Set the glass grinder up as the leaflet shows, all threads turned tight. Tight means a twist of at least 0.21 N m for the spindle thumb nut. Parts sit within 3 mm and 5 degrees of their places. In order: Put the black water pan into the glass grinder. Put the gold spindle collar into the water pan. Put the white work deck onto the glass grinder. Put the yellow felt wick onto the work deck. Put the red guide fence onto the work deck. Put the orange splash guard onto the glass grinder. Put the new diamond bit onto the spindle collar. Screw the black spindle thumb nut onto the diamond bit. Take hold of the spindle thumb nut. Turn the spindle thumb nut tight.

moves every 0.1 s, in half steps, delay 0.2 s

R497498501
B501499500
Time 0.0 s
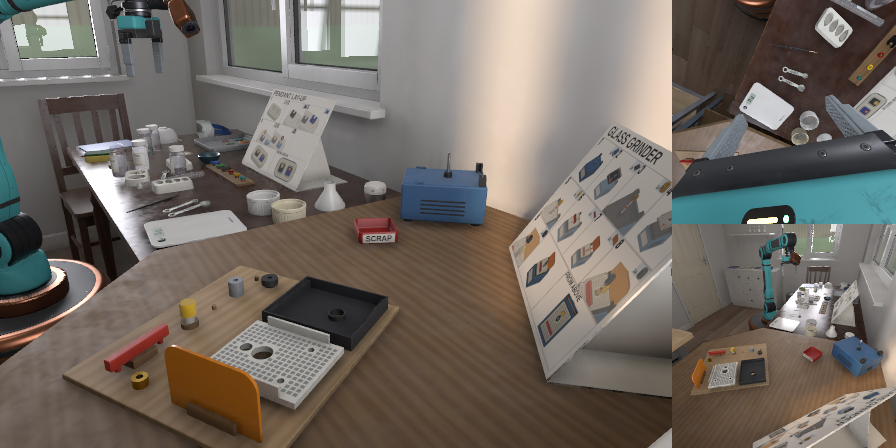C521 R384524567500600500523500597110

B505495500
B511490500
B518484500
B523479500
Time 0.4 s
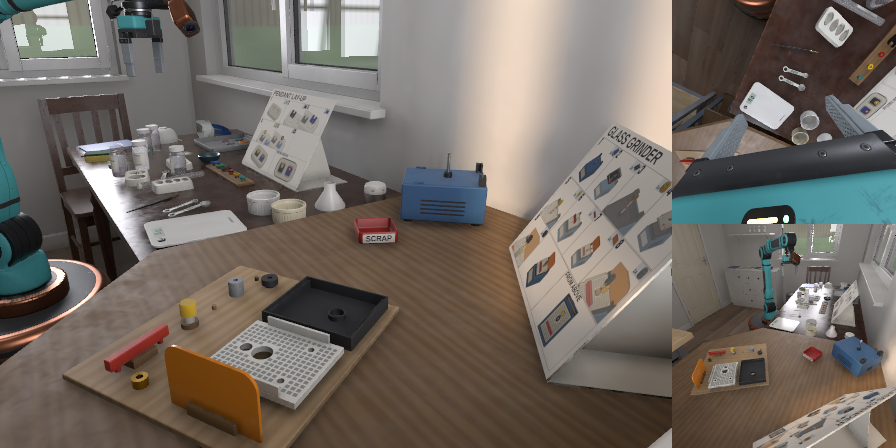C521 R385524566500600500523500597110

B528474500
B533469500
B538465500
B542461500
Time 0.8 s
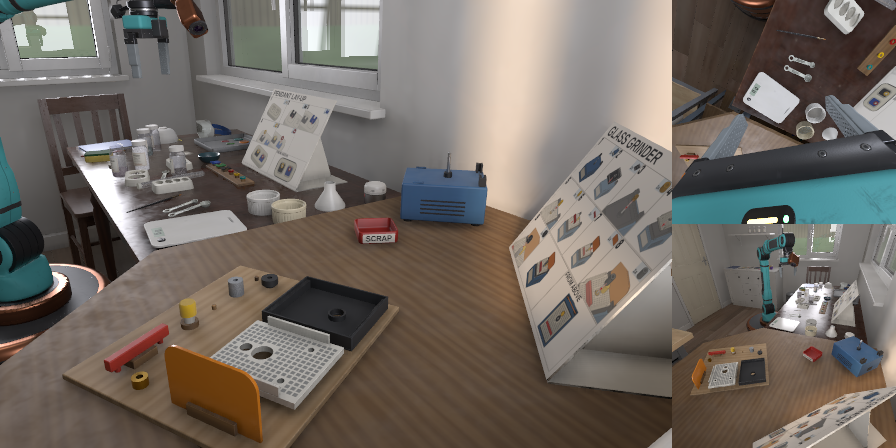C521 R393524555500600500523500597110

B546458500
B550454500
B552452500
B554450500
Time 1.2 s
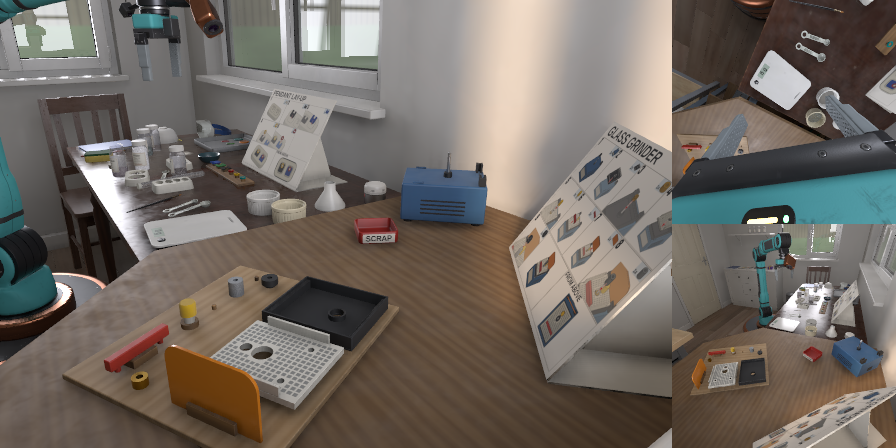C521 R406524535500600500523500597110

B556448500
B557447501
B558447501
B557447500
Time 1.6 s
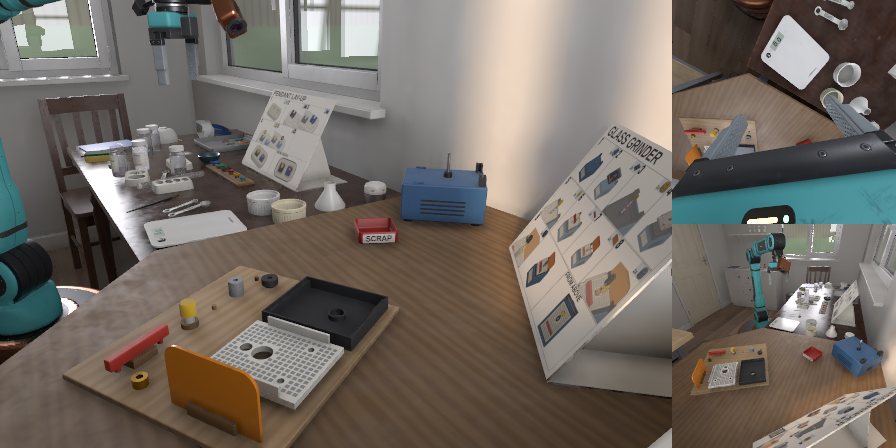C521 R423524510500600500523500597110

B557448500
B555449500
B553451500
B550453500
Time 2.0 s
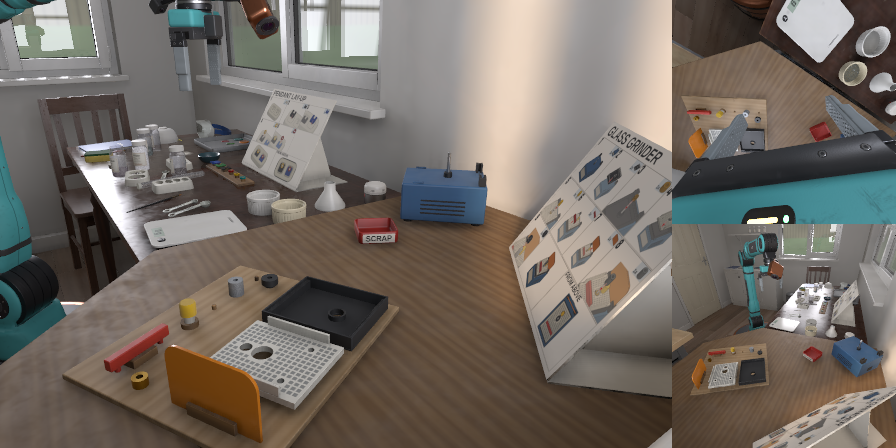C521 R440524485500600500523500597110

B547457500
B543460500
B539464500
B535468500
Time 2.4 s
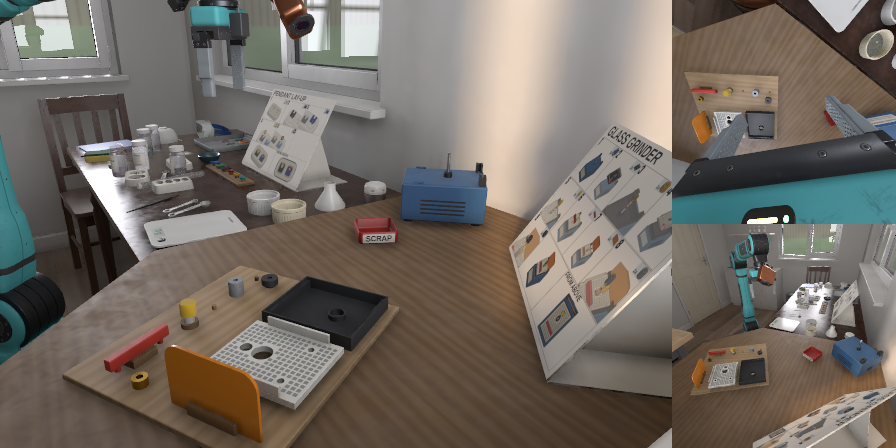C521 R456524462500600500523500597110

B530473500
B524477500
B518482500
B513488500
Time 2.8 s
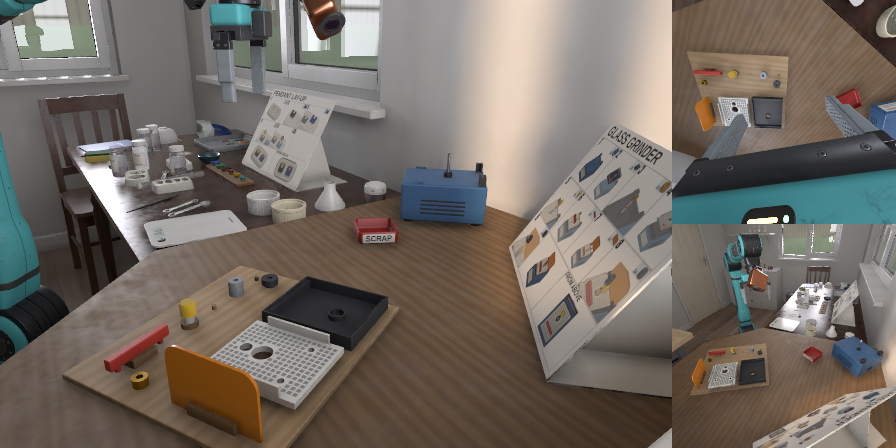C521 R466524447500600500523500597110

B508494500
hold
hold
hold
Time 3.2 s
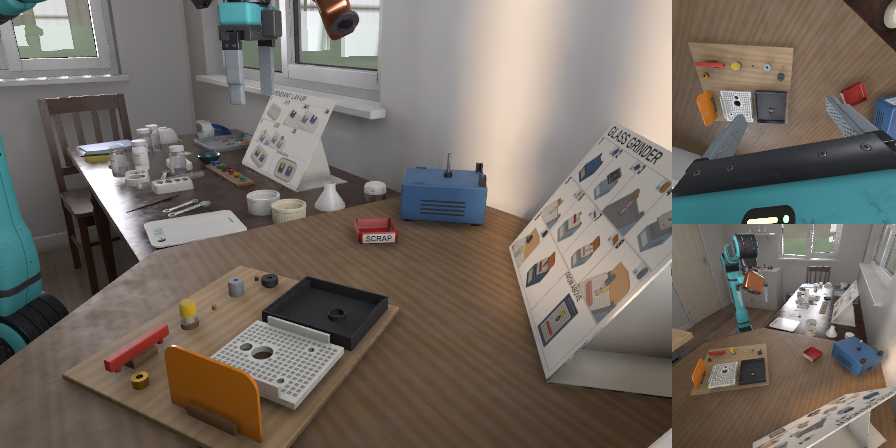C521 R470524442500600500523500597110

hold
hold
R499488497500496500497
R501484494500488500484
R507508483500468500500
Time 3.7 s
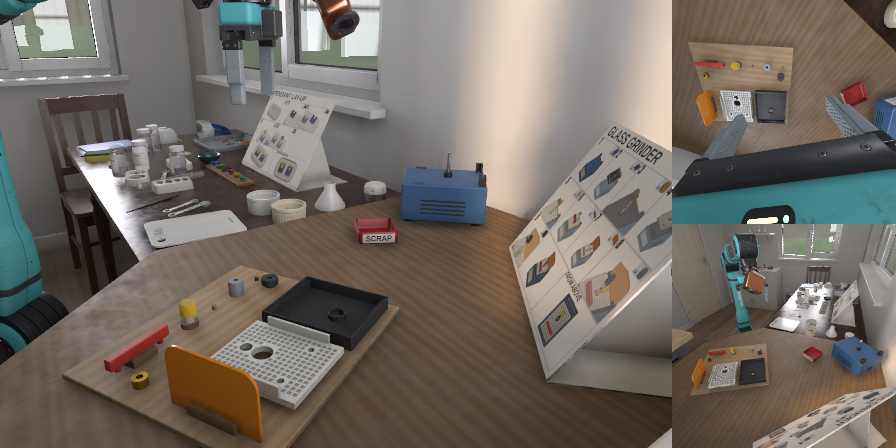C521 R470524442500600500522500597110

R514544471500448500486
R520586463500434500500
R523614457500426500486
R523628457500424500500
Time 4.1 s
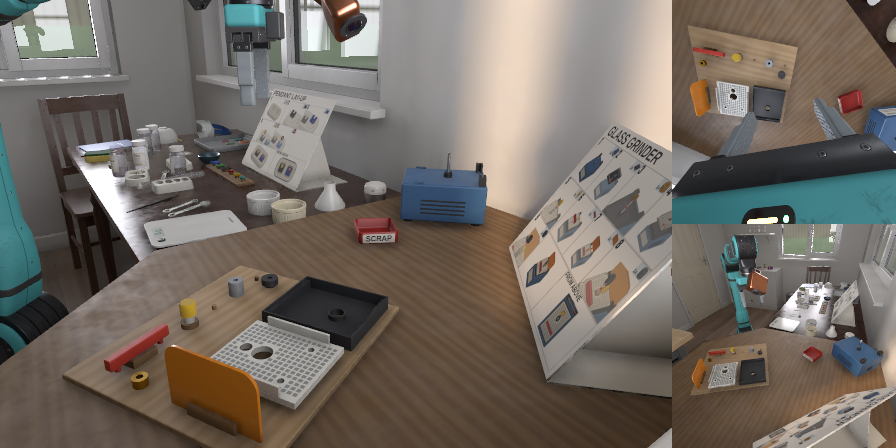C521 R471526440500600500506500600080

R523634457501422498487
R522636459501422498500
R521636457501424498488
R520634458500426500500
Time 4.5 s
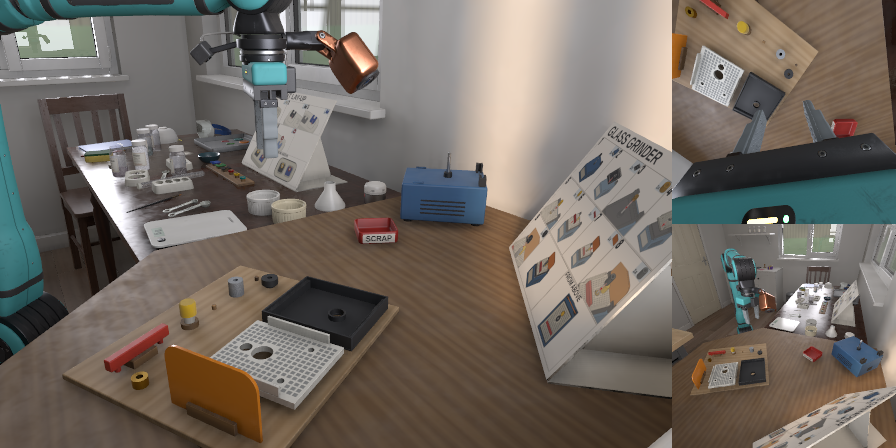C521 R475545433500600500466500594053

R521632461500430500490
R519626465500434500500
R516622468500440500494
R514614473500450500500
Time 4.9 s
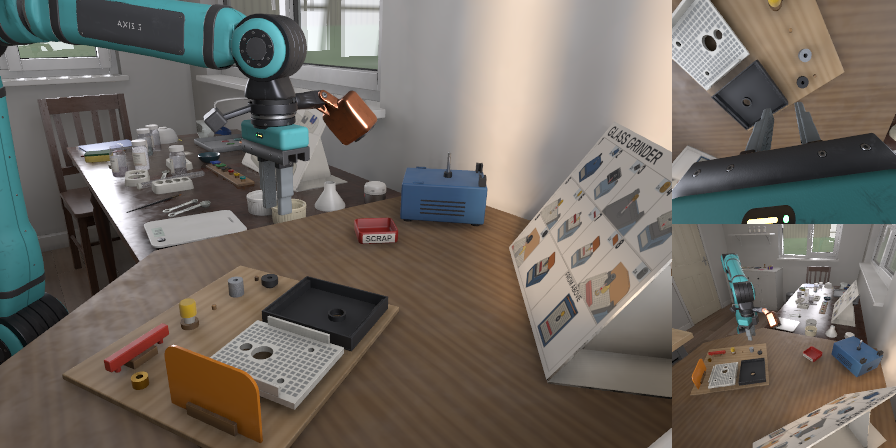C521 R478566427499600500433499574031

R512606477501458498500
R507586483501472498500
R502566490501482498500
R500540496
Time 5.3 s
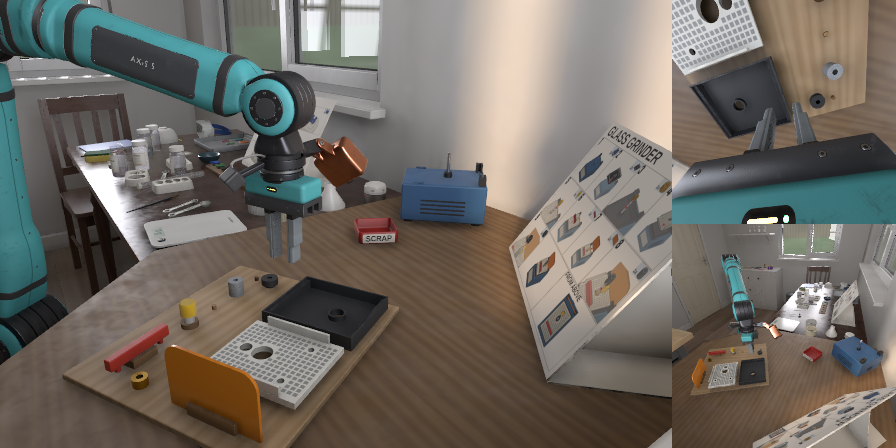C521 R481584423500600500415499553025

R498518499498496499500
hold
hold
hold
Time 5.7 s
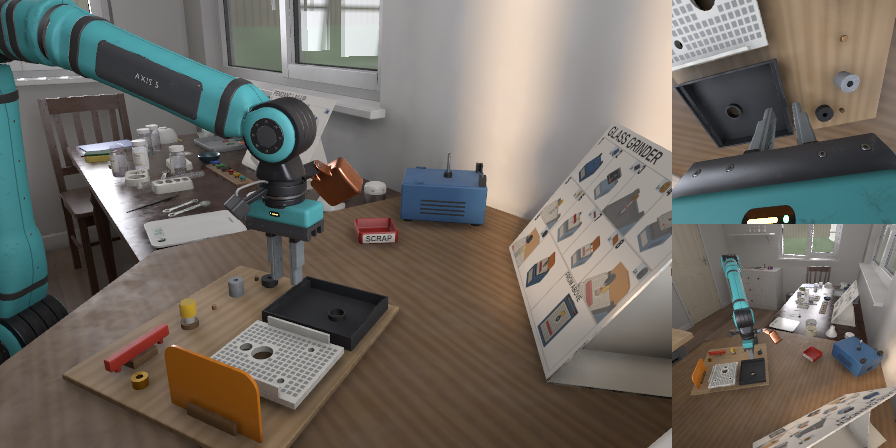C521 R481591421500600500412500548025

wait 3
R497496501
hold
hold
R497506501
R497518501
R497534501
R497546501
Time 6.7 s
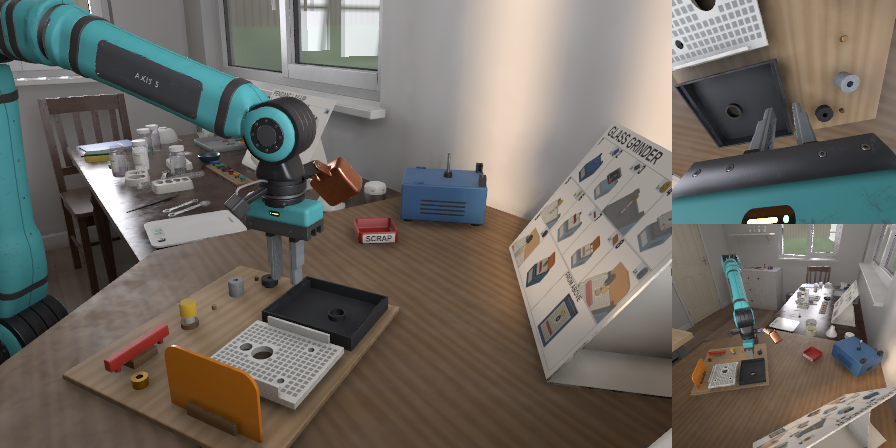C521 R481591422500600500412500548025

R497546501
R500540500
R499526502
hold
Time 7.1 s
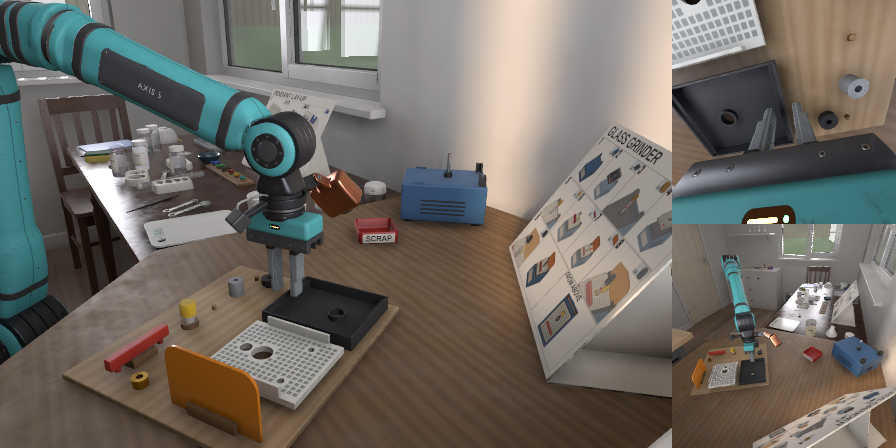C521 R481597422500600500412500548025

R497504501
R498498499500500500475
R498498499
hold
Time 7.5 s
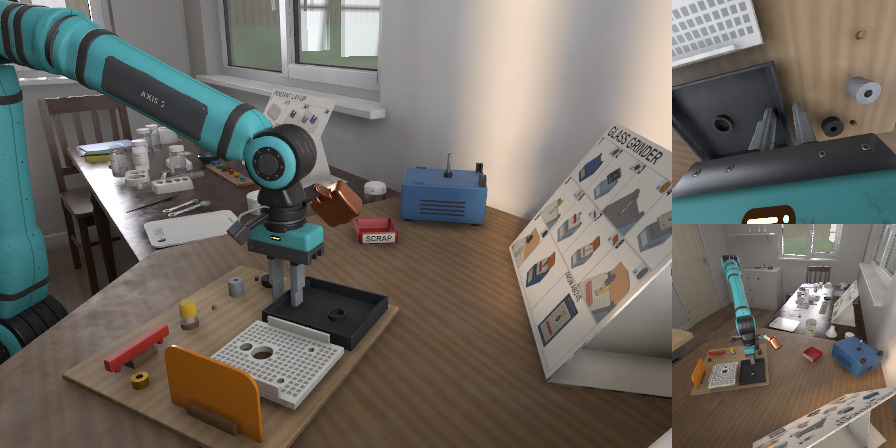C521 R481600422500600500412500548025

hold
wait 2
R499484502
R499470502
R499450502
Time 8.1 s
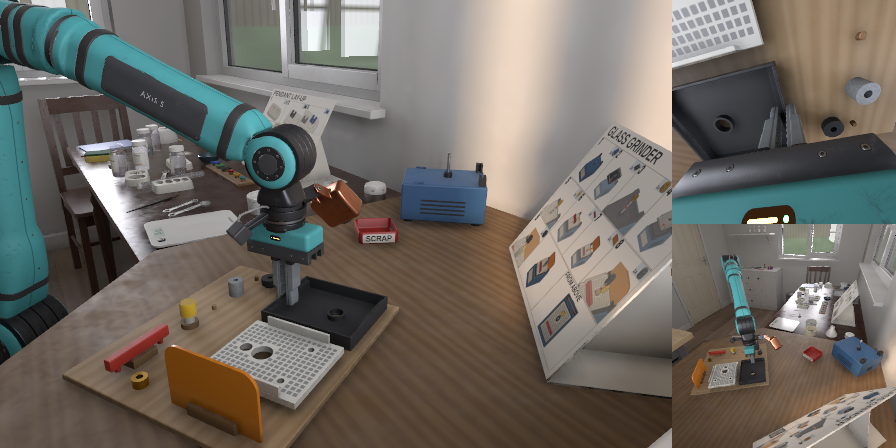C521 R481600422500600500412500548008

R498438504
R508424517
R519416536500498500500
R536416568500496500500
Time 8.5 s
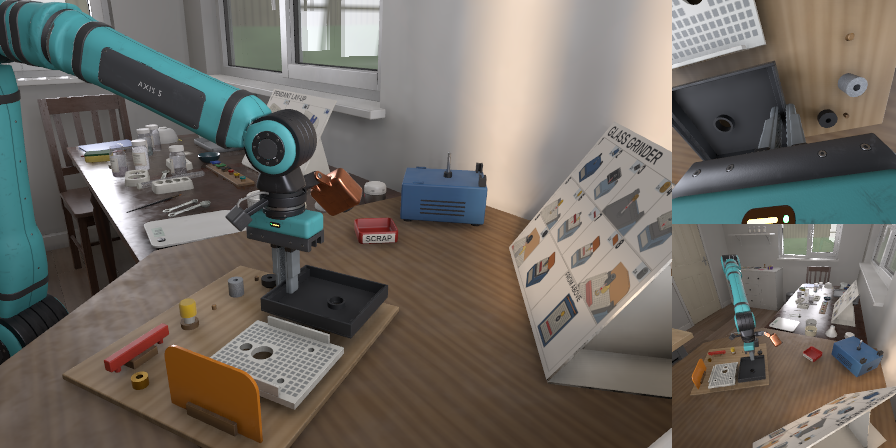C521 R481594422500600500412500548008

R551424594500492500500
R562438614501492498500
R569450625501490498500
R571458630501490498500
